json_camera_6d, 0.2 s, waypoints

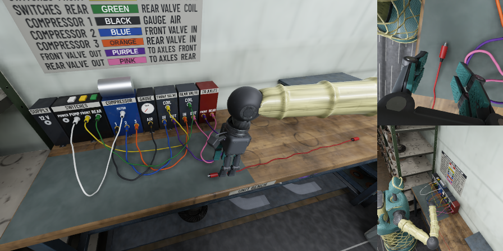R 119 129 531, -9 79 61, -15 -62 77, 56. Head -4 39. Camera 500, 0 -78 -62
{"arm": {"position": [0.119, 0.129, 0.531], "rotation": [-0.984, 0.024, -0.176, -0.154, -0.616, 0.773], "gripper": 0.056}, "head": [-0.066, 0.673]}

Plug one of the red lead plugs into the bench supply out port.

{"arm": {"position": [0.121, 0.137, 0.537], "rotation": [-0.979, 0.052, -0.198, -0.188, -0.611, 0.769], "gripper": 0.056}, "head": [-0.066, 0.673]}
